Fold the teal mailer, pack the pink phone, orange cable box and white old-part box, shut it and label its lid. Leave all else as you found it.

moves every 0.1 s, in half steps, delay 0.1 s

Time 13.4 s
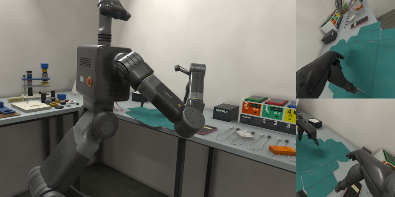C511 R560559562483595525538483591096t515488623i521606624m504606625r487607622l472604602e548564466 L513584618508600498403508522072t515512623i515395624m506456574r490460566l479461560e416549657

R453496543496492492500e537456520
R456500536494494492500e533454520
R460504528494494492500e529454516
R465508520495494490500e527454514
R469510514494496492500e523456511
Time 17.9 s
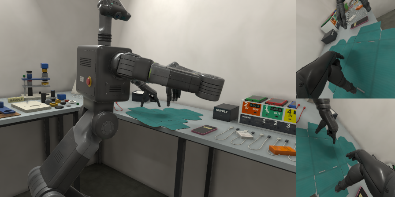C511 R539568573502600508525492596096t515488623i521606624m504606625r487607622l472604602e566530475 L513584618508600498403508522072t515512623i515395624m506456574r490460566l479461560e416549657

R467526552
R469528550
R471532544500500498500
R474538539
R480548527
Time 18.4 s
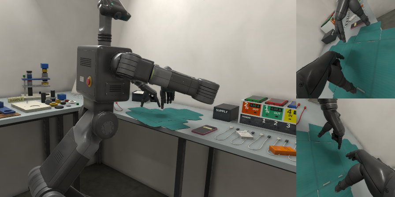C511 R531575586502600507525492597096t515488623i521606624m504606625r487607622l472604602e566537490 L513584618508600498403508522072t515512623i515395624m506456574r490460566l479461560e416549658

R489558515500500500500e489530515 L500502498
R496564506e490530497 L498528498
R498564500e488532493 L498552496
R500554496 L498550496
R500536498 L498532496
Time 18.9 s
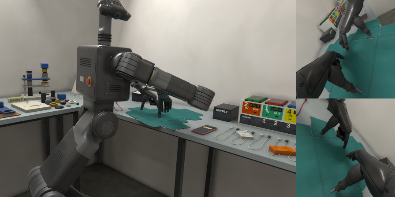C511 R529591589502600507525493597096t515488623i521606624m504606625r487607622l472604602e563545494 L513591617507600498403508522072t515512623i515395624m506456574r490460566l479461560e415551656

R500524498 L498520498
R500520500 L500516500500498500500
R508512504500498500500 L504508504500496500500
R515510511500494500500 L507508510500494500500
R527508522502490500500 L515506519500490500500
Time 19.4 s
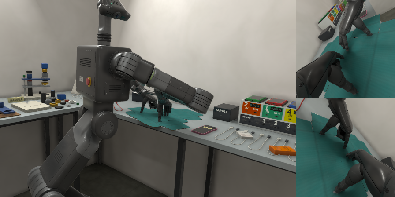C511 R530596590502600507524493597096t515485622i521606624m504606625r487607622l472604602e562548494 L513595617507600498402508521073t515513623i515395624m506456574r490460566l479461560e414554655

R536506532502488498500t498506502 L520506527500488498500
R540504536502486498500t496509503 L524504529500486498500t497496501
R538506536502486498500t495511504 L524504529500486498500t496495501
R532504530504488500500t495512504e505484510 L521504523500488498500t495493502
R525502521504490500500t495513504 L515502517500492498500
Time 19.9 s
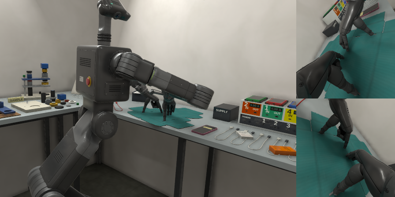C511 R537596598501600506513494599096t517482621i521606624m504606625r487607622l472604602e563545497 L518595624507600499401507509076t517516622i515395624m506456574r490460566l479461560e417555655

R515490511t496513504 L507492510t496492502
R508480504 L504482504t497492502
R504478500t498509502 L500482500t498494502
R500482498t501499500 L500484498t501501500
Rt502493498 Lt502504499
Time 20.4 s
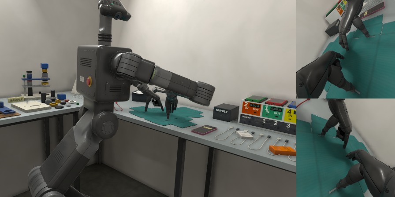C511 R540593600501600507510493599095t512496625i521606624m504606625r487607622l472604602e564541499 L519593626507600499400507507067t512508624i515395624m506456574r490460566l479461560e419555655

hold
hold
Rt501498499 Lt501501500
Rt501499500
hold
L498498498
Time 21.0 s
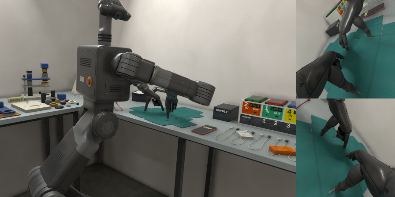C511 R540592600501600508510492599096t515489623i521606624m504606625r487607622l472604602e565541498 L519592625508600499401508507072t515512623i515395624m506456574r490460566l479461560e419554655

R498496496 L496498496
hold
L498496496
hold
hold
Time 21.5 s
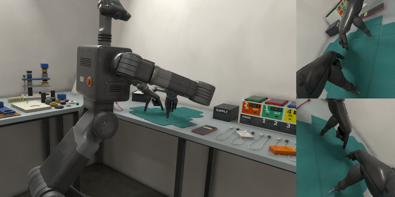C511 R540592600501600508510492599096t515488623i521606624m504606625r487607622l472604602e565541498 L519592625508600499401508507072t515512623i515395624m506456574r490460566l479461560e418554655

hold
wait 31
R498490494500494496500t500503501i500497501m500496500r500496500l500497502 L504478504502498502500t500497501i500509502
R495484488500488492500t500509501i500491501m500491500r500491500l500493504 L509458515502494504500t500491502i500515502
R493486484501482488500t500512501i500489501m500488500r500488500l500491504 L520462535502492506500t500488501i500516497
R491492481499478486500t500512500i500488500m500488500r500488500l501491504 L529482554502492506500t500488500i500512492
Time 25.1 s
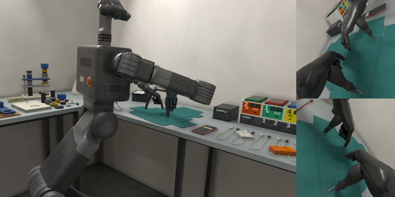C511 R540591599503600508506492600096t515491624i521602625m504602625r488602622l472601604e565540497 L520588627506600500400506505064t515509624i515403625m506456574r490460566l479461560e420553656

R491494481499476486500t500511500i500489500m500488500r500488500l501492503 L534496564504492508500t500491497i500510485
R491492481501476486500t500512500i500489500m500488500r500488500l500491502 L536500566504490508500t500491493i501509486
R491492481501476486500t500514500i500489500m500488500r500488500l500488501 L536502564504490508500t500488485i500503493
R491492481499476486500t500512500i500489500m500488500r500488500l500486500 L536502564504490506500t501490487
R491494479499476486500t500510500i500490500m500490500r500494500l500494500 L536500564504490506500t500492499i501506497m500500499r500500499l500500499
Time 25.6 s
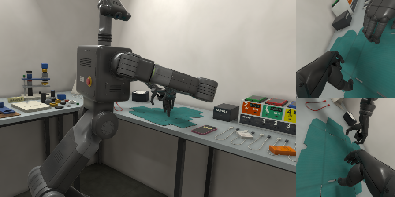C511 R538589595514599510484493598057t515511624i521583626m504583625r488583622l472585609e566536495 L528587643499600502400499497036t516490618i516422609m506456574r490460566l479461560e429551657

R491494479501476486500t500506499i500496499m500498499r500495500l500496500 L534500564504490506500t499503503i500502498m500501500l501500500
R491494481501476486500t500499500i500498500m500498500r500498500l500497500e505478490 L534502564504492508500t499500497i500499500l501500500
R491496481501476486500t500499500i500499500r500497500 L534502564504492508500t500493493i501504499m500500499r500500499l500500499
R491496479499476486500t500511498i500492499m500495499 L534502564504490506500t500501496i500499499m500499500r500500501l500500501
R491498479499476486500t500501500i500498500m500498500 L536502564506490506500t500501500i500501499l500500501
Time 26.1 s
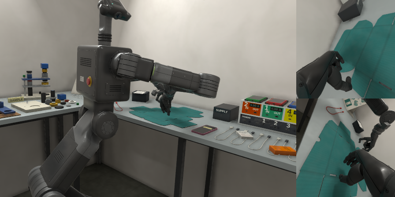C511 R536588591524596514462496593041t515519624i521574625m504574625r488574622l472575609e567531492 L538588660492600504401492489028t516483610i516423608m506457574r490460565l479461559e441549656

R491502481501476486500t500506500i500497500m500498500 L537502562506490506500t500503498i499497500m500500501r500500501l500500501
R493506482501476488500t500496501i500503501m500501501 L535504562504490508500
R495510486499476486500 L531520558504490508500
R496516492499478486500i500502500 L525534548504492506500
R496524498500486492500 L516536529
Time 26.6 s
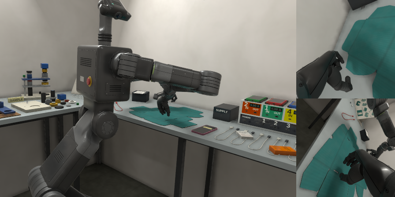C511 R535589586533592520443503582034t515523624i521572626m504572625r488573622l472575609e568528489 L547590677484599505403485480029t516484607i516423607m506456574r490460566l478461560e456545653

R498530498 L507526512502498500500
R498528498 L500514500
R498520498
R500514498
R502514496
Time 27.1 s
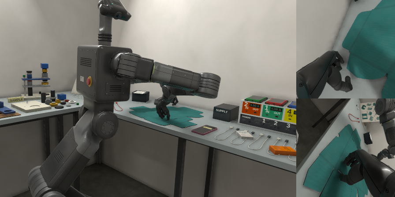C511 R535595587534591523438504578035t515521624i520570625m504573625r488573622l472575609e567531490 L549597681482598506404484477029t516484607i516423607m506456574r490460566l478461560e460545650

Ri501503501
Ri502504502 L500498500
Ri502505502
Ri502506502
hold
Ri502507502 L500496500
hold
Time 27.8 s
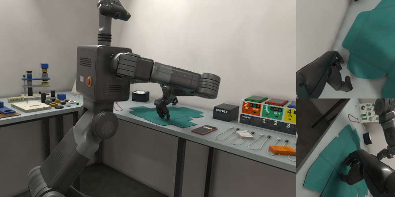C511 R535595587534591524438503578035t515521624i520570625m504573625r488573622l472575609e567531490 L549597681483598506404484477029t516484607i516423607m506456574r490460566l478461560e460545650

Ri502508502
Ri503508501 L500498500
Ri503509501
hold
L500504498
Ri502509502 L498516496
R500516496 L493520490e490506503
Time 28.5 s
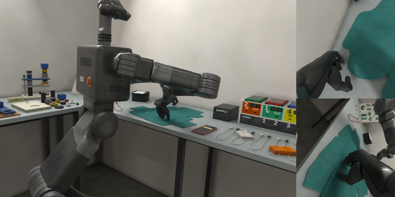C511 R535595587534591524438503578035t515521624i521571625m504573625r488573622l472575609e567531489 L549597681483598506404484477029t516484607i516423607m506456574r490460566l478461560e460545650

Ri502510502 L487510479
L487498479
L491492489
Ri502511502 L496486494i500502500
Ri502512502 L500478496i501504500
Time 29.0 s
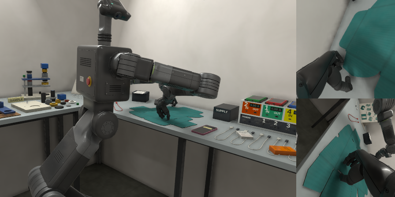C511 R535594587534591524438503578035t515521624i521570625m504573625r488573622l472575609e567531489 L547598678483598506404485477032t516484607i515419608m506456574r490460566l478461560e457547651

L504482502i501505499
Ri502513501 L511496517i501506499
Ri502513501 L513510521
L507518510i500501500
Ri502513502 L498518496i500498500
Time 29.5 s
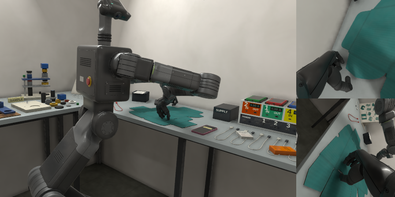C511 R535595586534591524438503578036t515521624i521572625m504573625r488573622l472575609e567531489 L549598680482598506404484477029t516484607i516424607m506456574r490460566l478461560e460545650

L491510485
L487502483
Ri503513501 L487502485
L491496489i500500501
Ri503514501 L496486494
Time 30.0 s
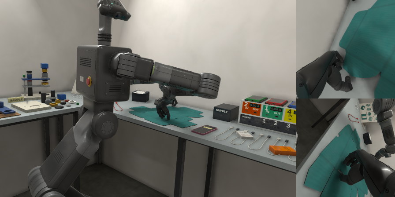C511 R535594586534591524438503578036t515521624i521571625m504573625r488573622l472575609e567531489 L547599678483598506404485477031t516484607i516419607m506456574r490460566l478461560e457547651

L496466494i500504500
L494440492i501506499
L487420485
Ri502515502 L479406477i501507498
L468404470i501508498e471466524
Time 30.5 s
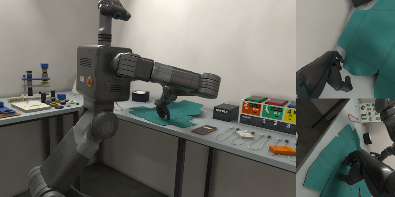C511 R535595587534591524438503578036t515521624i521571625m504573625r488573622l472575609e567531489 L545586676483598506404485477032t516484607i515418609m506456574r490460566l478461560e455544653

L458406462496500500500
Ri502516502 L448412457494506500500i501507498
L441422453492518500500i501506498
L433434448492528502500
L425446444492534502500i501505499
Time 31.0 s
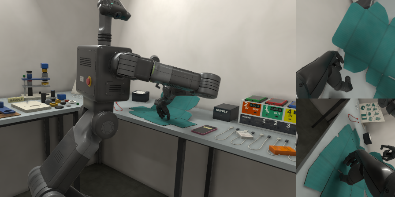C511 R535594586534591524438503578036t515521624i521572625m504573625r488573622l472575609e567531489 L535566668484599505403485481030t516484607i516423607m506456574r490460566l478461560e445537659

L421462441492538502500
L423480444492538504500i500502501
L427502444492538504500
Ri503516501 L435518446494538502500i500499502
L443536449496538502500i500498501
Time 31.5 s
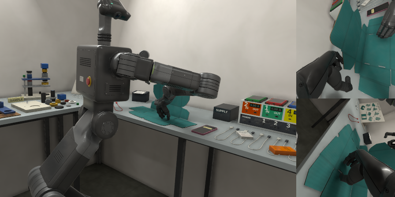C511 R535594586534591524438503578036t515521624i521572626m504573625r488573622l472575609e567531489 L514558652485599504402485516028t516484607i517426607m506456574r490460566l478461560e429536662

L449546453498532502500e448508497
L454554455498526502500i500498501e448506497
L458554462500518502500i500498501e454508495
L485530483500504500500
L525484519500486500500
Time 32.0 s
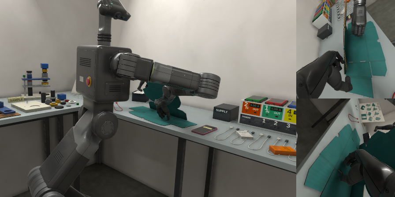C511 R535594586534591524438503578036t515521624i521572626m504573625r488573622l472575609e567531489 L503569642486599506409484538029t516484607i516424608m506456574r490460566l478461560e416538662

Ri503517501 L559454547498474500500i499498500
L575452558498466502500
L579468563500464502500
L579486563500466500500i500500499
L573502560502470498500i500501499
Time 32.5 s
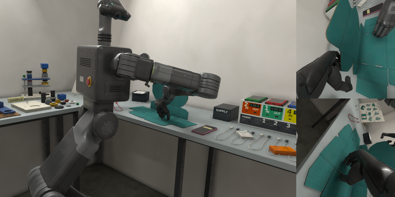C511 R535594586534591524438503578036t515521624i521572626m504573625r488573622l472575609e567531489 L516562652484599502403484517030t516484607i516421608m506456574r490460566l478461560e428538662

L563514556502476498500
L553522549502486500500
L547530547502492500500
R500506500 L537532548500500498500
R500486500 L523532553500508494500
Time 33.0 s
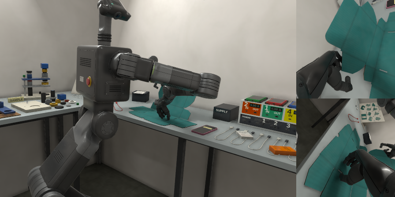C511 R535594586534591524438503578036t515521624i521573626m504573625r488573622l472575609e567531489 L533567666484599500401484500030t516484607i516422607m506456574r490460566l478461560e443538660

R500452500494500502500 L501526560501518490500
R504412502492500506500i500499500e510430505 L478522565499528488500
R520398509489502509500i498487499 L468522566499534484500
R540408528489502511500i497486499 L470534566499536484500
R561434550491500514500i498490499 L481540555499532486500
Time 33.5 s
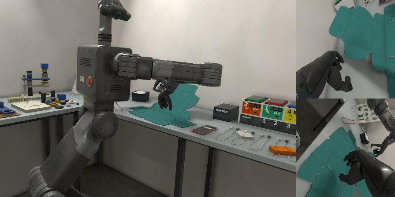C511 R537580587531593518438505578042t515521624i523583627m504573625r488573622l472575609e569520490 L532573681492600500402492518030t516484607i516422607m506456574r490460566l478461560e443539659

R576460568491500514500 L494536538499526490500
R565484558491500510500 L501522520500516494500
R534494530 L500508506
R510496505
R498496494502500500500 L496496496
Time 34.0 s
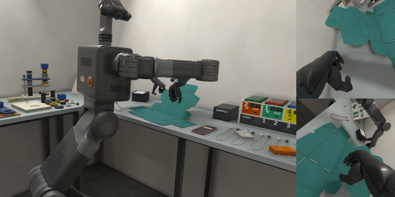C511 R552571600522597511438505578037t515521624i521573626m504573625r488573622l472575609e568516501 L530581690500600500407500537030t516484607i516422607m506456574r490460566l478461560e446540658

L498496496500500500500
R500500498
L502498498
hold
B499500500
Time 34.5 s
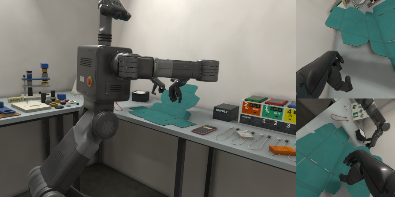C511 R552571600522597512438505578037t515521624i521573626m504573625r488573622l472575609e568516501 L530581690500600500407500537030t516484607i516422607m506456574r490460566l478461560e446540658

B490501500
B476503499
B464505498
B461505498
B468504499
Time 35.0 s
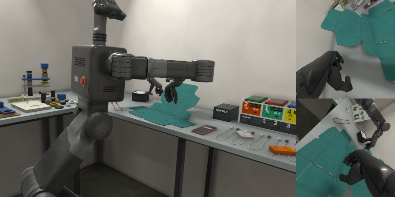C511 R542571594522597512438505578037t515521624i521573626m504573625r488573622l472575609e561516496 L521581685500600500407500537030t516484607i516422607m506456574r490460566l478461560e438541654

B485502500
hold
hold
hold
hold
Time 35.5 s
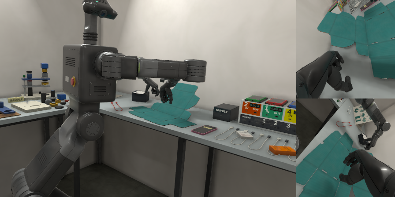C511 R538572592521597511438505578037t515521624i521573626m504573625r488573622l472575609e553517492 L517582682500600499407500537030t516484607i516422607m506456574r490460566l478461560e433540649

hold
hold
hold
hold
hold
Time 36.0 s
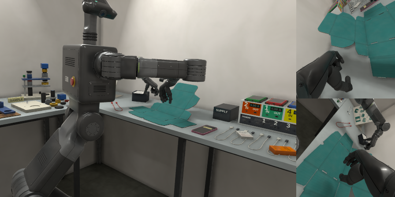C511 R537571591522597511438505578037t515521624i521573626m504573625r488573622l472575609e553516492 L515581682500600500407500537030t516484607i516422607m506456574r490460566l478461560e432540650

hold
R515534517 L492522492500502502500
R532574536 L489550487498504506500
R534602538500498500500 L491566483496506508500
R526600528e488554533 L495562480496506506500
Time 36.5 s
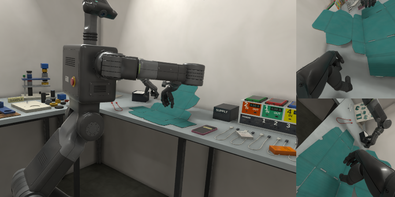C511 R541581596522597511438505578037t515521624i521573626m504573625r488573622l472575609e552521496 L514588681497600498408498539030t516484607i516422607m506456574r490460566l478461560e432542649

R513578511 L506550466498504506500
R504546502 L517536455498504506500
R498524498 L522518457498504504500
R500518496 L520508469
R502518494 L513502481
